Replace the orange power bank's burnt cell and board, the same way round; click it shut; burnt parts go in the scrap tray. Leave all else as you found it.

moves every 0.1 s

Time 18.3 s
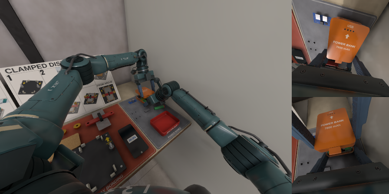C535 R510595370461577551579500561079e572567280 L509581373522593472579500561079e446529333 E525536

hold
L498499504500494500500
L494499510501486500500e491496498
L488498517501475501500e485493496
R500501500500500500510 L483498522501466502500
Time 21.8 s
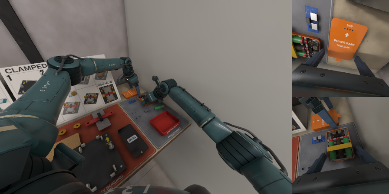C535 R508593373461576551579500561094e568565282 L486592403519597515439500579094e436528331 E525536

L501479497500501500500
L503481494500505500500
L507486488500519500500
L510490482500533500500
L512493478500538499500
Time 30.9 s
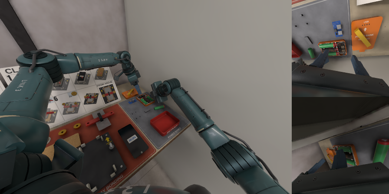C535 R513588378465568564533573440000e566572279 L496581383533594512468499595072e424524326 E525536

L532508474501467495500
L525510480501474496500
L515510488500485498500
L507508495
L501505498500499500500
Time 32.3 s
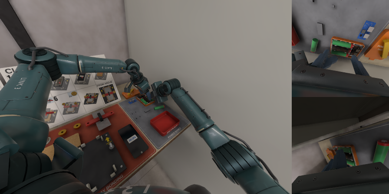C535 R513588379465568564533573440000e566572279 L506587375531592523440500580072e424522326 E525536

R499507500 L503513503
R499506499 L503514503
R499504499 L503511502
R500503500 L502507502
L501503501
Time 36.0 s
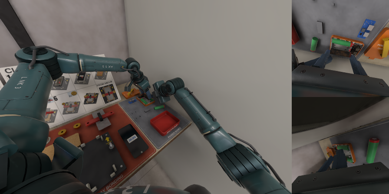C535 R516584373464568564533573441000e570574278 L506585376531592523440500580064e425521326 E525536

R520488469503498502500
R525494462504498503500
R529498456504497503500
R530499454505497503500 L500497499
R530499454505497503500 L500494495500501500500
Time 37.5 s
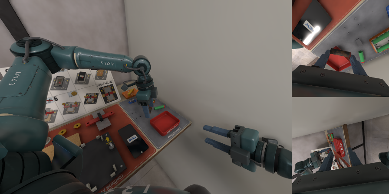C535 R561580304445544572527590465050e617593206 L512580333514599496533499594064e428516325 E525536

R507500492 L539504479503532508500
R503500498 L541504480504532507500e558491509
L538505483505531506500e553493504
L532506487505528505500e545498502
R500500500 L521506492503517503500e529501501
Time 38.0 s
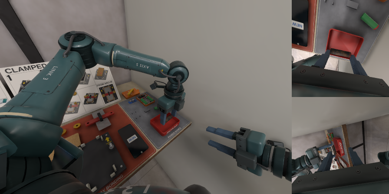C535 R563580303445543571527590466050e618591202 L532583324500600500578500562064e456513330 E525536

L511505496e513501500
L504503499
hold
hold
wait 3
L499504501
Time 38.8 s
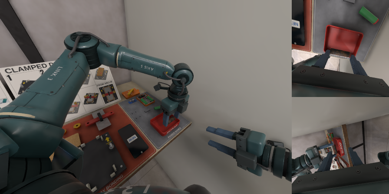C535 R563580303445543571527590466050e618591202 L534584323500600500579500561064e460513330 E525536

L498509502
L498514502
L498515503500499499500
L498514502
L499511501
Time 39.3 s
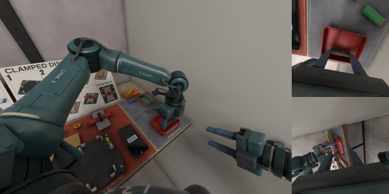C535 R563580303445543571527590466050e618591202 L533591324501600500579500562064e460516331 E525536

L500508501
L500506500500500500510
L500503500500500500509
hold
hold
hold
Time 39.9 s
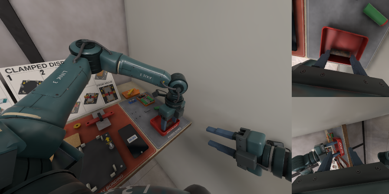C535 R563580303445543571527590466050e618591202 L533593325500600500579500562064e460517331 E525536

hold
hold
hold
hold
L500500500
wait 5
L500500499
hold
hold
hold
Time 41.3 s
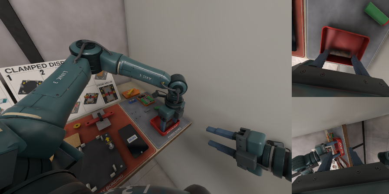C535 R563580303445543571527590466050e618591202 L533593324501600500579499562073e460517331 E525536

L500496500
L500492500
L500486501
L499482503500501500529
L497482510498503499500
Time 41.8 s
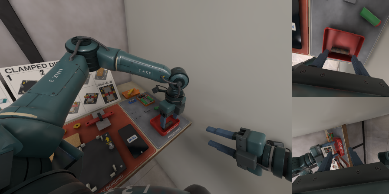C535 R563580303445543571527590466050e618591202 L532586325501600500580499561073e459515331 E525536

L494484519496505498500
L491489529493509496500
L489493537491511495500
L487498541490512495500
L487502540490512495500e492515503
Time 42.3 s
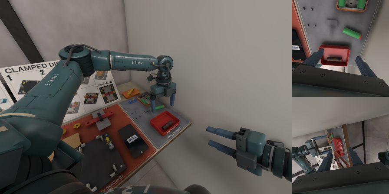C535 R563580303445543571527590466050e618591202 L526582344508598483589501545102e450521332 E525536

L487506537491512495500
L489507532491512496500
L493507521
L496506512499503500500
hold
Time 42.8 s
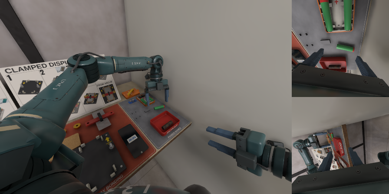C535 R563580303445543571527590466050e618591202 L522585357509596472595500532102e452528334 E525536

hold
hold
L500500500
hold
hold
L500505500500499500500
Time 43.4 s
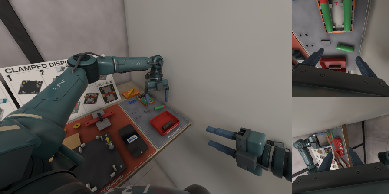C535 R563580303445543571527590466050e618591202 L522586357509596472595500532102e452528334 E525536

L501511500500498499500
L501515499
L501515499500499500500
L501511498
L501507498
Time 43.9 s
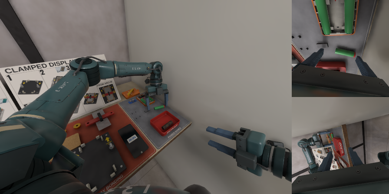C535 R563580303445543571527590466050e618591202 L523593356510596473594500534102e452531334 E525536

L500503499
hold
L500500500500500500460
L500500500500500500460
L500500500500500500460
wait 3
L500500500500500500460
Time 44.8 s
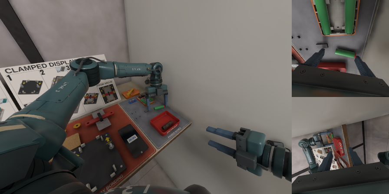C535 R563580303445543571527590466050e618591202 L523593356510596473594500535091e452531334 E525536

L500500500500500500461
hold
hold
hold
hold
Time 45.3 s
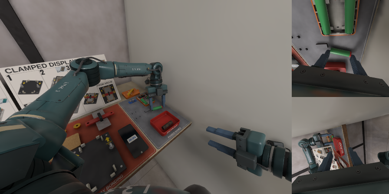C535 R563580303445543571527590466050e618591202 L523593356510596473594500535064e452531334 E525536

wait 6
L500497500
L500492500
L500484500
L500479500500499500500
L499479503500493500500
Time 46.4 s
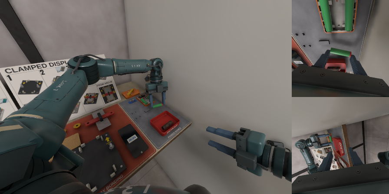C535 R563580303445543571527590466050e618591202 L523587356510596473594500535064e451529334 E525536

L496483506500486500500
L494489510500474500500e485491497
L493493513500464500500e480491496
L491495515500460500500e477493495
L490497516500459500500e478495495
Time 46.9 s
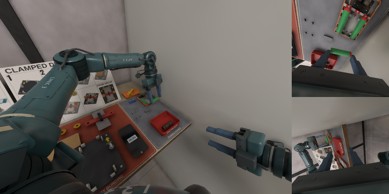C535 R563580303445543571527590466050e618591202 L519581362523596482563500578064e443524332 E525536

L490498516500459500500e480493494
L490499516500459500500
L489501516500460500500
L488503516500460500500
L488503517500458500500
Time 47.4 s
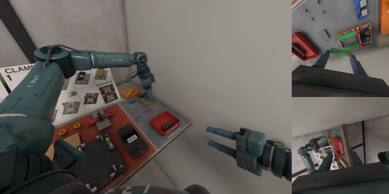C535 R563580303445543571527590466050e618591202 L513581371529596503490500600064e434521329 E525536

L488504516500458500500
L490507513500466500500e499491497
L493510509500477500500e502494499
L496510505500488501500
L498508502
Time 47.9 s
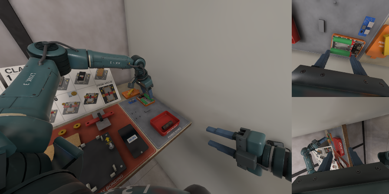C535 R563580303445543571527590466050e618591202 L508585377523596517441500580064e433518328 E525536

L499504501
hold
hold
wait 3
L500503499
L501506499501500499500
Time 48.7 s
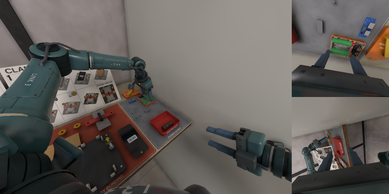C535 R563580303445543571527590466050e618591202 L508587377523596517440500580064e433519328 E525536

L501508500
L500508500
L500507500
L500507500
L500506500
